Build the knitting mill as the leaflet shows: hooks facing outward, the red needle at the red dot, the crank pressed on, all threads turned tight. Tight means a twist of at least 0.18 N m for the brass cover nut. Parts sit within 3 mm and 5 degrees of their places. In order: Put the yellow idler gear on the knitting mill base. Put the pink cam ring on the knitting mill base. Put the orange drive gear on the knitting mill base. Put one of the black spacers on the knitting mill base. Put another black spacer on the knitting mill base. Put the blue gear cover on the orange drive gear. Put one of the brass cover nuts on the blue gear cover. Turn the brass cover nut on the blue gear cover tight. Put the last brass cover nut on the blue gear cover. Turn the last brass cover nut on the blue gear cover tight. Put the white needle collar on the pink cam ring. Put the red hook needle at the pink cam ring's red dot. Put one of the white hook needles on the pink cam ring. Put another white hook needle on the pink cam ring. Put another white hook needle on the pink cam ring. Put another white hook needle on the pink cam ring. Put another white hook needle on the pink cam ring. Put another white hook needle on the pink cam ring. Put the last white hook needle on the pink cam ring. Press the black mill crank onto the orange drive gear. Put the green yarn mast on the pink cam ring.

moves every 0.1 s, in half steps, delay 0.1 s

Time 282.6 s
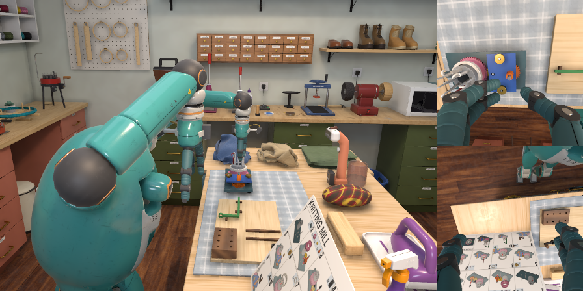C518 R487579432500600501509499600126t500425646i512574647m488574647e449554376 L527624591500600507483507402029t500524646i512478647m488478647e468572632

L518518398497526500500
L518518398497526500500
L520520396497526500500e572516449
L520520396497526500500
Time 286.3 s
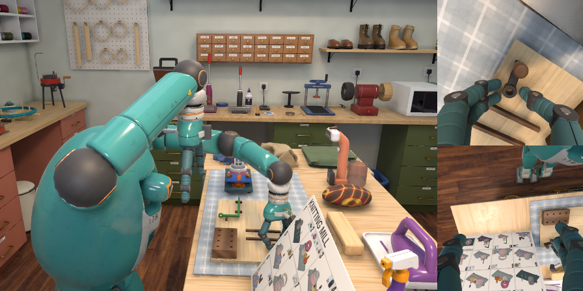C518 R487579432500600501509499600126t500425646i512574647m488574647e450554376 L547656485500600500409500458021t500519646i512481647m488482647e512595552

Lt500495500i500505500m500505500
Lt500492497i500506498m500507498
Lt500481491i500514494m500516493
Lt500475486i500518491m500521490
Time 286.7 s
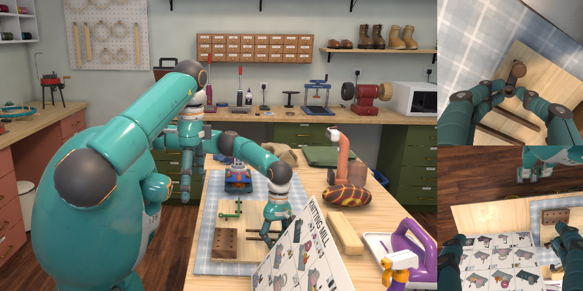C518 R487579432500600501509499600126t500425646i512574647m488574647e450554376 L547655485500600500409500458013t500515646i512486646m488485647e512595552

Lt500482491i500512495m500516493
Lt500489495i500507497m500512495
Lt500488495i500508497m500512495
Lt500488494
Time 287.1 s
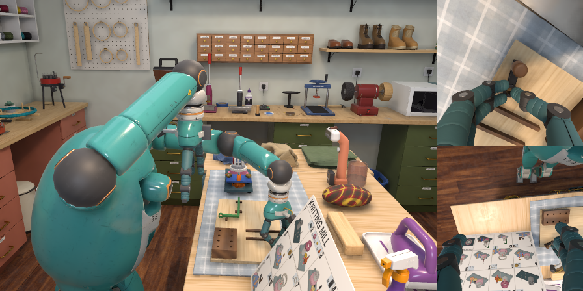C518 R487579432500600501509499600126t500425646i512574647m488574647e450554376 L547655485500600500409500458003t500509643i512491644m488488646e512595552

Lt500487494i500509497m500513495
Li500509496
L499492501
L497476505t500489495i500508497m500512496
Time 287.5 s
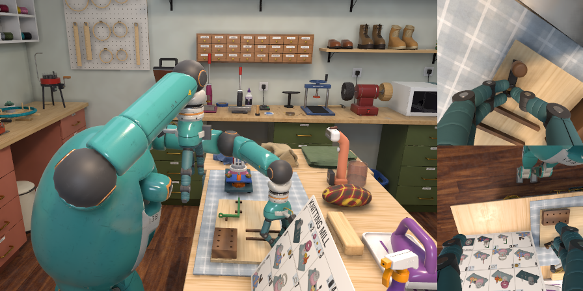C518 R487579432500600501509499600126t500425646i512574647m488574647e450554376 L547654486500600500409500458003t500510643i512491644m488489646e513594552

L494460527500502500500t500491496i500505498m500509497
L490454555t500495498i500502499m500506498
L484464584500504500500t500496498i500500499m500504498
L480478601500506500500t500497498i500499500
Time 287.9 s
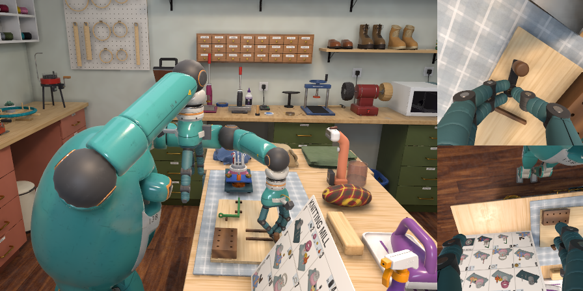C518 R487579432500600501509499600126t500425646i512574647m488574647e450554376 L545646497501600500408500460003t500510644i512492644m488489646e513590564

L478484608500506503500
L478484608500506503500t500495498i500501500
L478484608501506501500t500492497i500503499m500507498
L478484608501504501500t500490496i500505498m500509497
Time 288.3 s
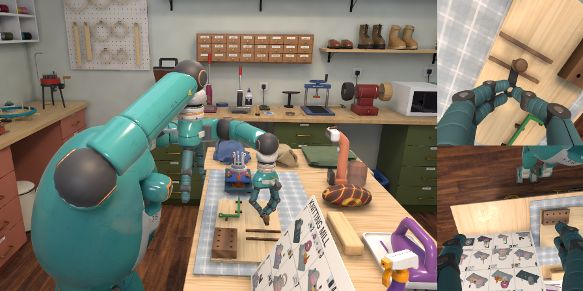C518 R487579432500600501509499600126t500425646i512574647m488574647e450554376 L540642520500600499407500464003t500510644i512491644m488489645e509588588

L480484607500504503500
L478486608500506503500t500494497i500502499m500506497
L479486605501506501500t500497499i500499501m500503499
L479484605501506501500t500498499
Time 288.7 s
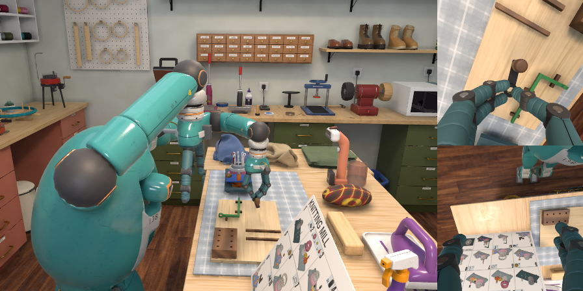C518 R487579432500600501509499600126t500425646i512574647m488574647e450554376 L535639544499600499405499468003t500510644i512491644m488489646e498585609

L480484607500506500500m500502499
L480484607499504501500t500499499i500499500e428472570
L480484607500504503500t500504502i500497501m500497501e427466560
L479486605501506501500e425470554
